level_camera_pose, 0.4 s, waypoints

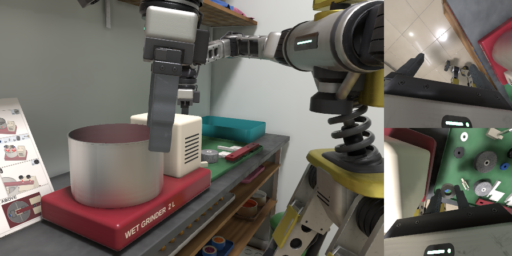R -19 184 946, -1 100 0, 0 0 100, 32. L -38 68 338, -10 100 -2, -16 0 99, 110. Base. Camera 348, 0 20 98, 100 -3 0
R495546487499600500500500600032 L490517334490600498484500599110 B500500500

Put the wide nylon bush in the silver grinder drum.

R493521480500600500499500600022
